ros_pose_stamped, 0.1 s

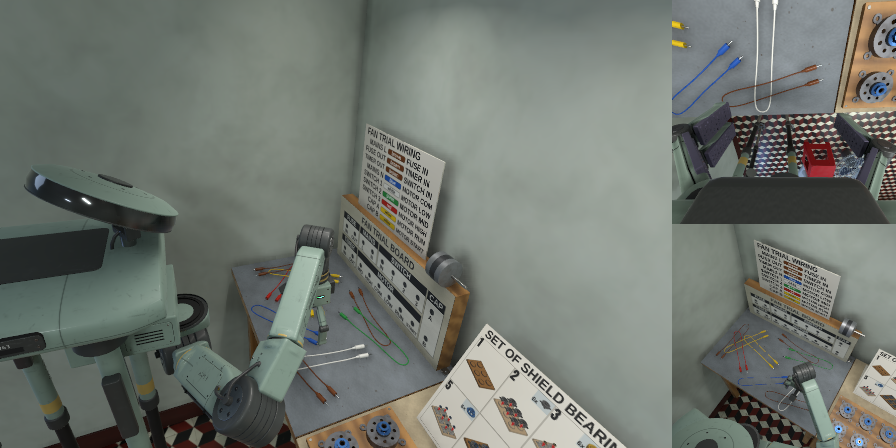R 532 -77 190, 0 0 -100, 0 -100 0, 120. Base. Camera 261 -771 867, 37 81 -46, 92 -38 7
pose: {position: {x: 0.5322, y: -0.0771, z: 0.1898}, orientation: {x: -1.000, y: 0.000, z: 0.000, w: 0.000}}
gripper: {position: 0.1199}
base: {forward: 0.0000, left: 0.0000, turn_left: 0.000}

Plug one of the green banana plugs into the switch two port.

pose: {position: {x: 0.5322, y: -0.0767, z: 0.1898}, orientation: {x: -1.000, y: 0.000, z: 0.000, w: 0.000}}
base: {forward: 0.0134, left: 0.0345, turn_left: 0.018}
